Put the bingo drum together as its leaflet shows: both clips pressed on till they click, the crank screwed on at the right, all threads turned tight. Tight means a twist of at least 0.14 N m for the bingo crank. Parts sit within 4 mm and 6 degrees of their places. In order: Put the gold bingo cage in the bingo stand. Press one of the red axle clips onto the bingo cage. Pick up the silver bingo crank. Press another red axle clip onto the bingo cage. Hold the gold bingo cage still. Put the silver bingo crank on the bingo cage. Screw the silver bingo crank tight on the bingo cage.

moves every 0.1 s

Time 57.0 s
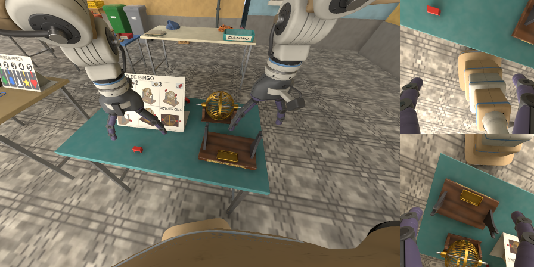C549 R540572316500600500401500485126t500426646i500574647e588493290 L453579313500600500599500515126t500575646i500426647e416495273

R500499499 L500499499
B502502497
L499499498 B508506488
B517512475
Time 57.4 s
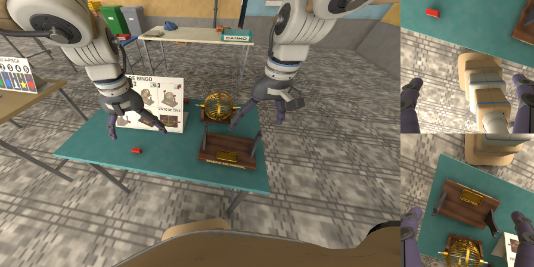C549 R540572317500600500401500485126t500426646i500574647e588493291 L452579314500600500599500515126t500575646i500426647e415495273

R497499500 B525517463
L498500501 B532522453
B537526445
B542529439
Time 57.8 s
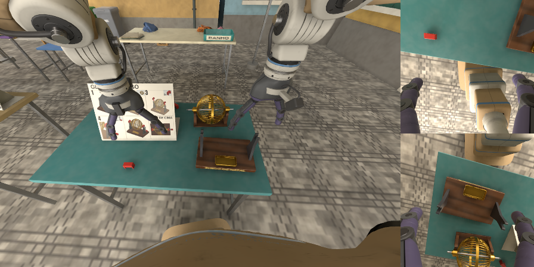C549 R540572316500600500401500485126t500426646i500574647e588493291 L452579314500600500599500515126t500575646i500426647e416496270

B545530435
B544529435
B543529436
B539527443
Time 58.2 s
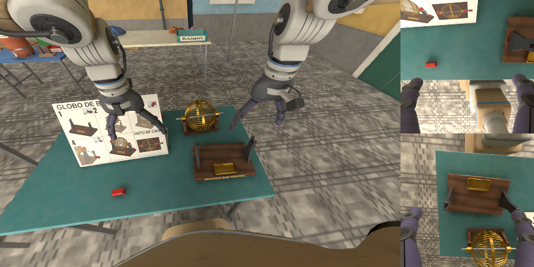C549 R540572316500600500401500485126t500426646i500574647e589493290 L453579313500600500599500515126t500575646i500426647e417495270

B535524450
B527519460
B519514471
B510507486
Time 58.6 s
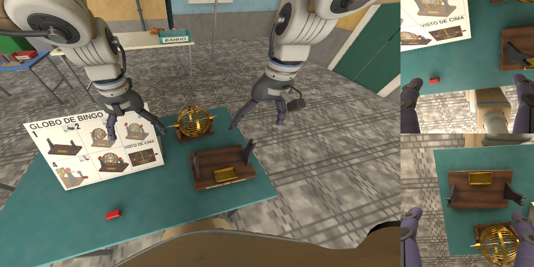C549 R540572315500600500401500485126t500426646i500574647e589493289 L453579313500600500599500515126t500575646i500426647e416495271

hold
hold
R501499499
hold
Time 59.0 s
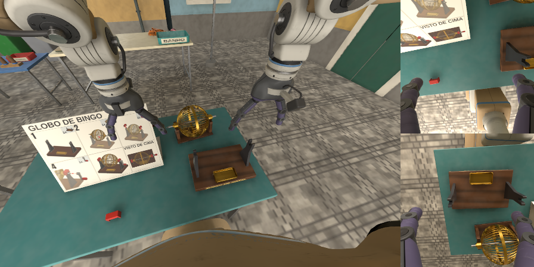C549 R540572316500600500401500485126t500426646i500574647e588493290 L453579313500600500599500515126t500575646i500426647e415495273

hold
hold
hold
hold
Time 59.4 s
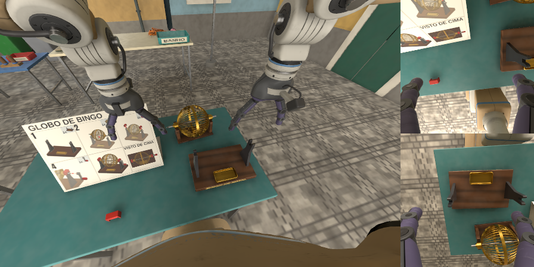C549 R540572316500600500401500485126t500426646i500574647e588493290 L453579313500600500599500515126t500575646i500426647e416495273

R500501499e499507504 L500501499
R499507499e500519510 L499507499e500513504
R499515499e501531514 L499515499e498523506
R500522499e501535513 L500522499e497528507
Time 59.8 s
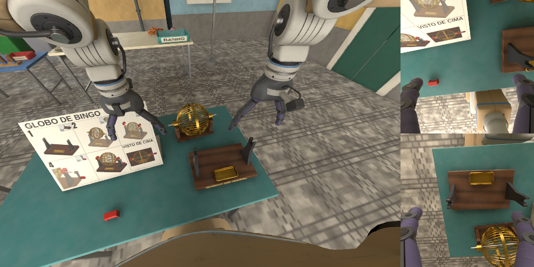C549 R540572316500600500401500485126t500426646i500574647e589495293 L453580313500600500599500515126t500575646i500426647e415496274

R500526498e500531509 L500526498e498530507
R500524498e499526505 L499524498e498529506
R499521498e498523503 L500521498e499526505
R499519498e498521502 L500520498e500525504
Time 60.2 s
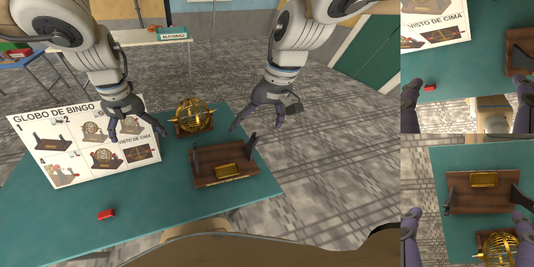C549 R540574315500600500401500485126t500426646i500574647e590498295 L453581312500600500599500515126t500575646i500426647e414498275

R499520498e499522502 L500521498e500526504
R500519499e499522502 L499520499e499526504
R500520499e499523502 L499520499e499527505
R500519499e499521502 L500518499e499527505
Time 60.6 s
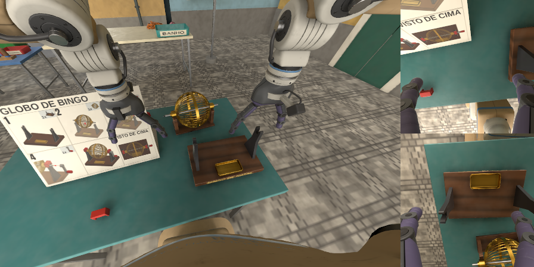C549 R541574314500600500401500485126t500426646i500574647e590498294 L453581311500600500599500515126t500575646i500426647e413500276

R500515498e498519500 L500515498e500525504
R500508498e498513499 L500508498e500519503
hold
hold
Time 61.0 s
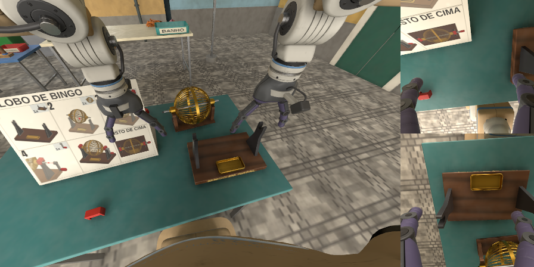C549 R541571313500600500401500485126t500426646i500574647e590498293 L453578311500600500599500515126t500575646i500426647e412502276

hold
hold
R499499500 L500500499
R497500503501497500500 L501501502501497500500
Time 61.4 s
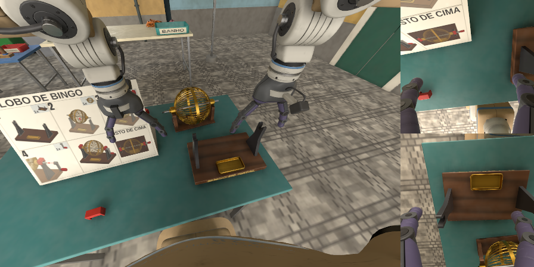C549 R541572314500600500401500484126t500426646i500574647e590498293 L453579311500600500599500516126t500575646i500426647e412502276

R495501508503493500500e494497500 L502502505503493499500e502500501
R492503514505488501500e492494498 L504503510506488498500e502499500
R489503520507484501500e490494498 L506503514508484498500e503498499
R486504526509480502500e489498502 L509504519510480496500e505498500
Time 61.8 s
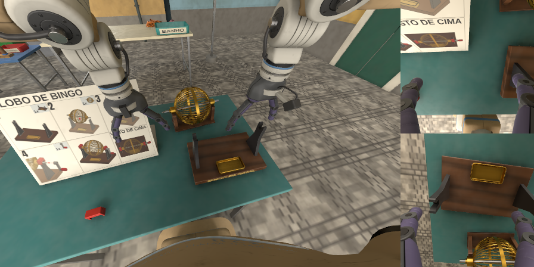C549 R537573321498600507406501466126t500426646i500574647e587496293 L455580316501600508594496533126t500575646i500426647e413501276

R485505531511476502500 L510505524511476495500e506498501
R484506533512473502500 L511506526512473493500e505503504
R485506534512471501500 L512506527513472492500
R485506532512472501500 L513506526512473490500
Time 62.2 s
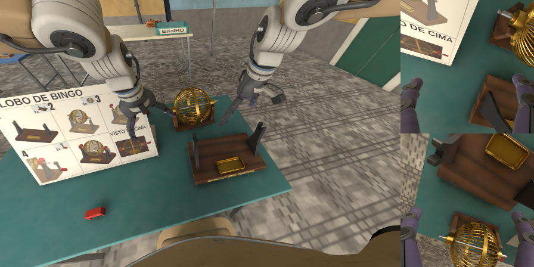C549 R531576335491598520425507434126t500426646i500574647e584497295 L460583328504597525574480564126t500575646i500426647e415502277

R487506530513472501500 L513505527512473489500
R488507529514472502500 L513506527512474488500
R489507529515472501500 L513506527512474487500
R489507529514472501500 L512506527512475486500
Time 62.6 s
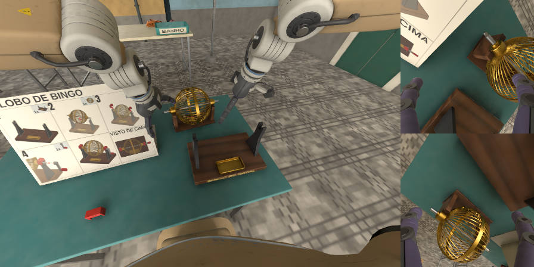C549 R526579348480593531456520413126t500426646i500574647e585501297 L466586339508590542542459581126t500575646i500426647e417508281

R489507529514472501500 L512506526512475485500
R489508531514472501500e504514507 L511507526512475483500
R489508531515473501500 L511509526511476482500
R487509532515472501500 L509511524510478482500
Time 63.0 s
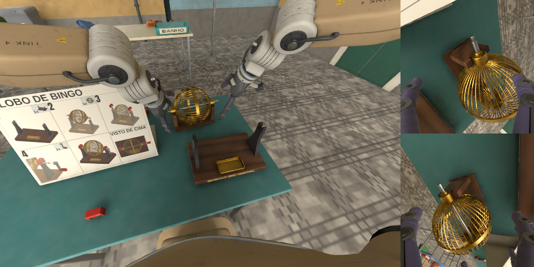C549 R521583361466586538491537408126t500426646i500574647e586506300 L471589351511581558501441581126t500575646i500426647e418516284

R487510532515473501500 L507513521510481483500
R487513530516474500500 L504513517509483484500
R486515525516477499500 L502512514507486487500
R487515518515481499500e496524510 L501508509505491490500
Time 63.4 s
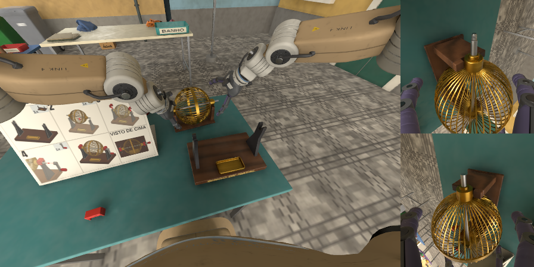C549 R515589373453579540523555420126t500426646i500574647e585514304 L473595359512572569471436572126t500575646i500426647e418525287

R489513513513485499500e497524509 L501505505504494493500
R492510508510490500500e498517506 L500502501
R494506504507494500500e497511504
R497502501504497500500
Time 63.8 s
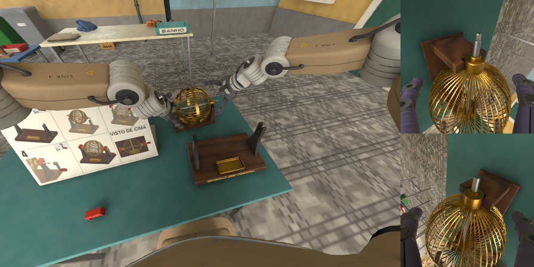C549 R512593377449574543534564431126t500426646i500574647e584520306 L473596360513569571466436569126t500575646i500426647e418528287

hold
L499498499
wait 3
R499498498 L499498498
R499497497
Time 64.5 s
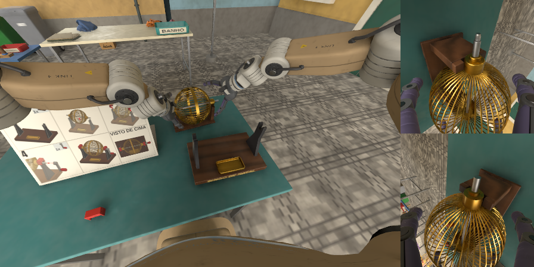C549 R512593376448574543534564431126t500426646i500574647e584521306 L473596360513569571466436569126t500575646i500426647e417528287

L499497498
hold
hold
hold
R496502501 L500502502
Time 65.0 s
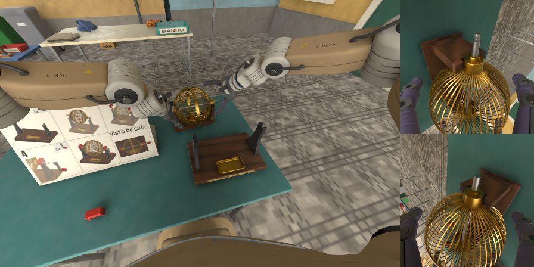C549 R512592376448574543534564431126t500426646i500574647e584521306 L473595360513569571466436569126t500575646i500426647e417527287

R493506503 L501506507
R489510506 L502510511
R487512507 L504511514
R486514506 L504512514
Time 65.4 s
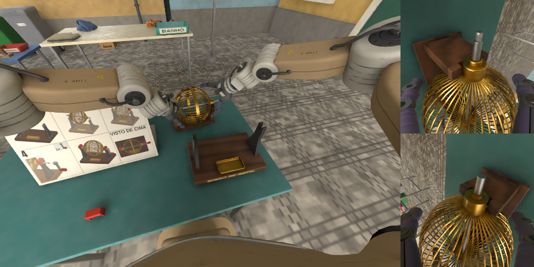C549 R508597379448574543534564431126t500426646i500574647e579524308 L474600365513570570466436569126t500575646i500426647e420531288

R487512505 L505510512
R489507502 L505507508
R491503498 L506502505
R493500496 L506498502
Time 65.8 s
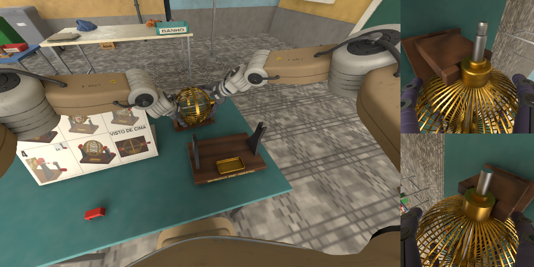C549 R503601380448574543534564431126t500426646i500574647e575528309 L477603369513570571466436569126t500575646i500426647e425534289

R494498495 L506497500
R494497495 L506497500
R493497494 L506497499
L505497499
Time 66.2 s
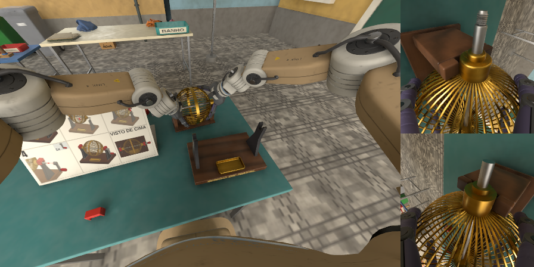C549 R502601379449574544534564431126t500424645i500578645e574527309 L478603369512570571466436569126t500577645i500423645e427534289

Rt500502501i500496502 Lt500497501i500503501
Ri500495502 L504497499i500504502
Rt500503502i500494503 Lt500496502i500505502
R496496496t500505502i500492503 L504496498t500495502i500507503
R495492496t500508503i500488505 L504492498t500492503i500512504
R495486496t500509503i500486505 L504486499t500491503i500513505
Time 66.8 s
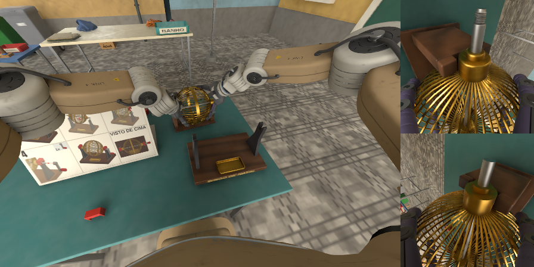C549 R502599379449574544534564431126t500425646i500578645e574527309 L478601369512570571466436569126t500576645i500423645e427534289

R494478496 L504478499t500492503
R494472495 L505471499
R497465493502503500500 L507465500503504500500
R501462491505507501500 L509462501506508500500
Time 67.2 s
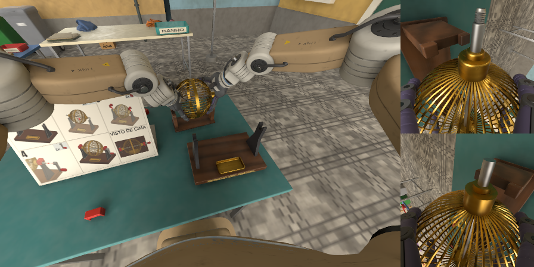C549 R503588378450573547531566431126t500425646i500578645e576521307 L479590369514568572469434568126t500575645i500423645e426529288

R508460489509510503500 L516459501508511502500
R515462488510510505500e525480488 L523460499510511504500
R516461488510510505500 L525459500511511504500
R510459490509511502500 L519458503510512502500
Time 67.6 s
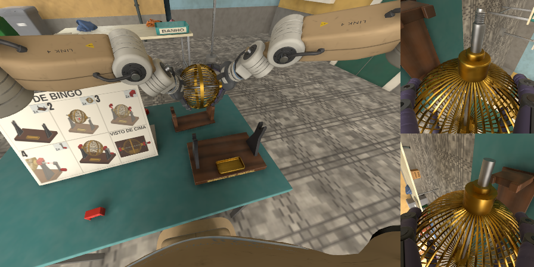C549 R511573376455563563518576437126t500425646i500578645e586512302 L485575370522559578482424563126t500575645i500423645e424521287

R498456493508513499500 L508458507508514498500
R487457496506514497500 L497461510506515495500
R482458498506514496500 L493462512506515495500
R483461500507513497500 L495463512507513497500
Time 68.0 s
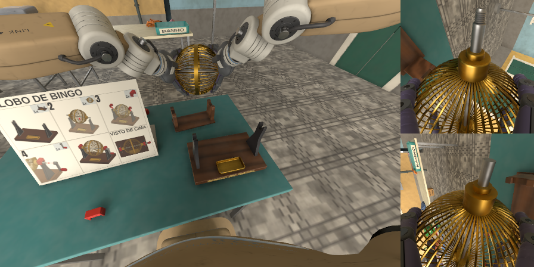C549 R510557376470558576510581442126t500425646i500578645e579502299 L483560376539551576490420559126t500575645i500423645e416518284

R487467501507510499500 L499467510507511498500
R489472502506508501500 L501471509506509499500
R491480502505506501500e478493496 L503479506505507500500e503496499
R492486501504504501500 L503484504504505500500
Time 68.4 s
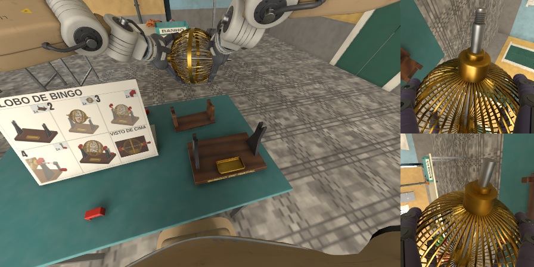C549 R507548377479553582504585447126t500425646i500578645e570497296 L481551380548545575496415553126t500575645i500423645e413516283

R493491499 L505490500
L506494498501501500500
hold
hold
hold
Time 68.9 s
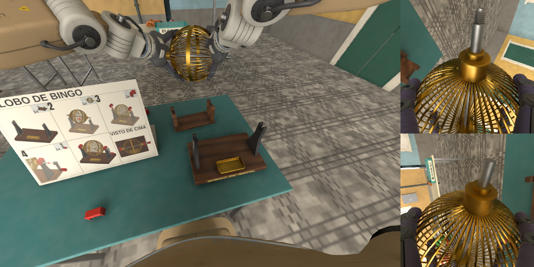C549 R507547377479552583503585448126t500425646i500578645e569496296 L481550381548544575497415552126t500575645i500423645e413516283

B496497504
B490491510
B482484518
B475478525
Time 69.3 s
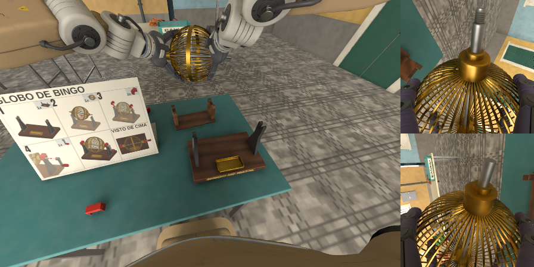C549 R507547377480552583503585448126t500425646i500578645e570496295 L481550380548544575497415552126t500575645i500423645e413515282

B467472532
R497498498 B462467537
B457462542
B452457548
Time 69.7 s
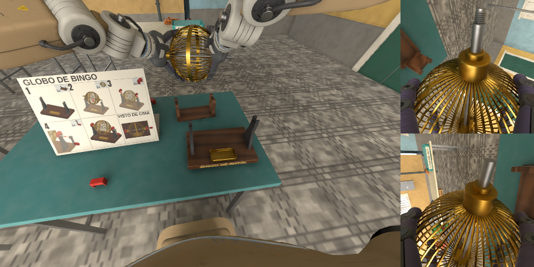C549 R507547377480552583503585448126t500425646i500578645e570496295 L481550380548544575497415552126t500575645i500423645e413515282

B449455551
L508497496 B447453553
B446451554
Lt500493503i500514505 B446451553
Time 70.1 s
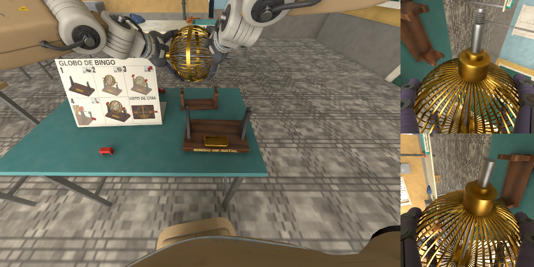C549 R507547377479551583503585448126t500425646i500578645e569496296 L481550381548544576497415552126t500575645i500423645e413516283

B447452553
B449454551
B454458546
B457462542
